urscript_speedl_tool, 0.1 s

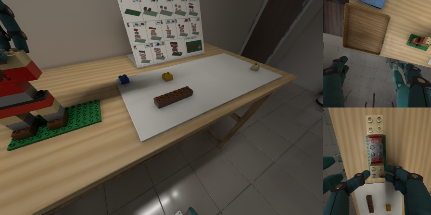R -256 57 190, -3 100 -2, -43 0 90, 32, tips 0 -24 145, 12 25 146, -12 24 147. L -522 -126 -72, 0 100 0, 78 0 63, 126, tips 0 75 145, 12 -74 147, -12 -74 147. Base. Head -39 46. Camera 999, 0 72 70, 100 0 0

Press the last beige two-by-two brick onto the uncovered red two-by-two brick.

speedl(in_tool([-0.114, -0.032, -0.070, 0.01, 0.00, -0.09]), a=5) # right
rq_move(156) # right
set_thumb([0.000, -0.027, 0.005]) # right
set_index([0.000, 0.019, 0.010]) # right
set_middle([0.000, 0.019, 0.000]) # right
speedl(in_tool([0.000, 0.000, 0.000, 0.00, 0.00, 0.00]), a=5) # left
rq_move(0) # left
set_thumb([0.000, 0.000, 0.000]) # left
set_index([0.000, 0.000, 0.000]) # left
set_middle([0.000, 0.000, 0.000]) # left
set_base([0.000, 0.000, 0.00])
set_head([0.00, 0.00])
